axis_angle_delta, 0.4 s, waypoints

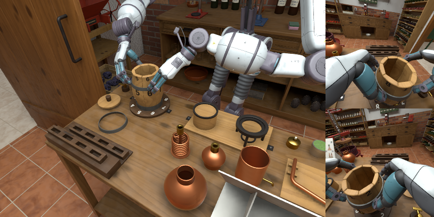R 596 -128 159, -20 57 -79, 96 27 -5, 87, tips 17 4 153, 28 116 154, 6 107 155. L 555 -13 158, 21 -57 -79, -91 -41 6, 88, tips 15 -3 152, 27 -116 153, 6 -108 154. Base. Camera 996 644 654, -44 -63 -64, -79 61 -6

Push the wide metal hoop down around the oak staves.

right position: -0.4 0.1 -0.6; rotation: 0.51 -0.82 0.25 2.1; gripper: 7.2; thumb: 0.5 0.8 0.1; index: 0.2 -0.9 0.1; middle: 0.0 0.0 0.0
left position: 0.0 -1.3 -0.4; rotation: 0.16 -0.97 -0.21 2.3; gripper: 7.3; thumb: 0.6 -1.0 0.1; index: 0.3 1.0 0.1; middle: 0.0 0.1 0.0
base: 0.0 0.0 0.0
